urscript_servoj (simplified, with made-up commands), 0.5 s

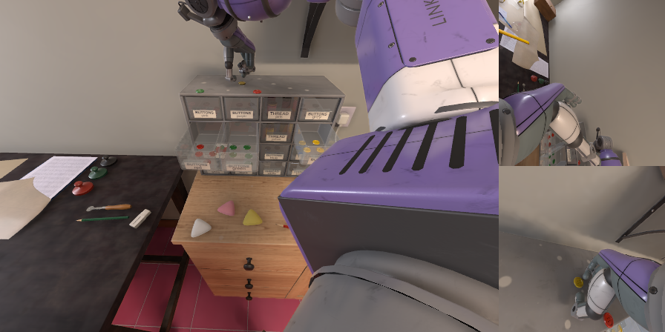R joints -23 139 35 77 -90 92 -80, 520 -435 348, 1 -3 -100, 13 -99 3, 17, tips 17 25 106, 17 69 107, 6 44 74, -10 40 66. L joints 109 51 -20 140 -99 84 -18, 316 73 598, 30 -95 10, -91 -25 34, 96, tips 15 12 123, 21 -106 124, 4 -106 125, -13 -107 122. Torso joints 502. Camera 103 -59 498, 52 -53 -67, -71 -71 0
right: servoj([-0.4013, 2.4240, 0.6104, 1.3488, -1.5669, 1.6000, -1.3955])
right: rq_move(211)
right: set_thumb([0.017, 0.025, 0.106])
right: set_index([0.017, 0.069, 0.107])
right: set_middle([0.006, 0.044, 0.074])
right: set_ring([-0.010, 0.040, 0.066])
left: servoj([1.8955, 0.8891, -0.3525, 2.4359, -1.7322, 1.4619, -0.3199])
left: rq_move(0)
left: set_thumb([0.015, 0.012, 0.123])
left: set_index([0.021, -0.106, 0.124])
left: set_middle([0.004, -0.106, 0.125])
left: set_ring([-0.013, -0.107, 0.122])
set_torso([0.502])

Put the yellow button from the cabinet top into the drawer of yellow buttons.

right: servoj([-0.3796, 2.3831, 0.6035, 1.3687, -1.6007, 1.5421, -1.4868])
right: rq_move(212)
right: set_index([0.017, 0.070, 0.107])
right: set_middle([0.006, 0.044, 0.075])
right: set_ring([-0.010, 0.040, 0.067])
left: servoj([1.8964, 0.8885, -0.3531, 2.4361, -1.7324, 1.4624, -0.3191])
